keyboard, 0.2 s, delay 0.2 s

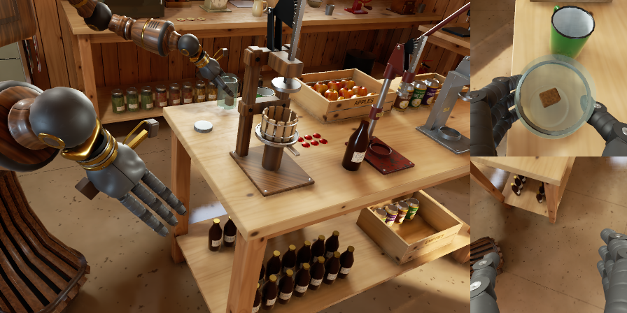R -119 446 496, 31 87 38, 76 1 -65, 126, tips 0 -74 145, 23 73 147, 0 73 147, -23 73 147. L 26 604 1354, 64 74 22, 33 0 -94, 73, tips 0 49 144, 23 -37 146, 0 -42 146, -23 -38 146. Camera 694, 6 56 82, 100 -10 0

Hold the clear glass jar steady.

R> d13 f18 w47 i9 e1 l8 L> a17 r10 s42 e6 x16
